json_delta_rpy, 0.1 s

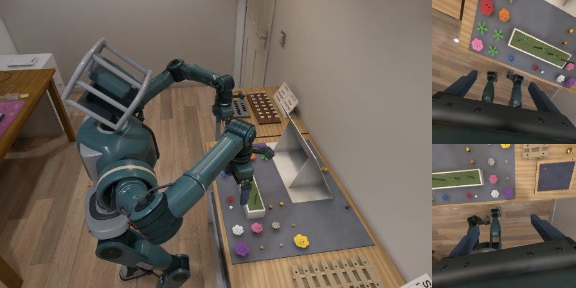R 369 -308 350, 0 0 -100, 0 -100 0, 110. L 455 82 277, 0 0 -100, 0 -100 0, 110. Base. Camera 130 -836 1000, 23 73 -64, 96 -29 2

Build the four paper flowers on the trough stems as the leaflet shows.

{"base": {"forward": 23.2, "left": -1.8, "turn_left": -2.4}}
